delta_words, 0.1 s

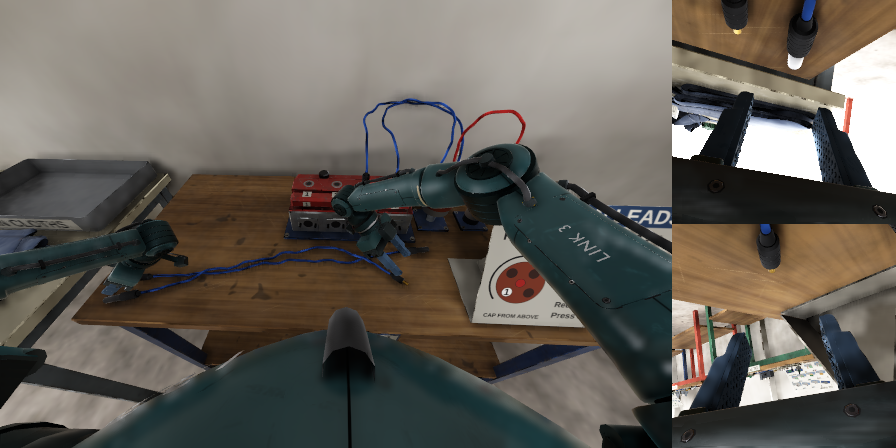R 166 482 326, 67 64 -38, 50 -1 86, 55. L -535 488 276, -78 62 -11, 14 0 -99, 48. Base. Head 2 47. Camera 572, 0 73 69, 100 0 0

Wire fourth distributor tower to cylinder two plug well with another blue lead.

R right 1 down 14 cw 2 close 23 L left 3 down 13 near 1 ccw 2 close 11 B500500500 E500500
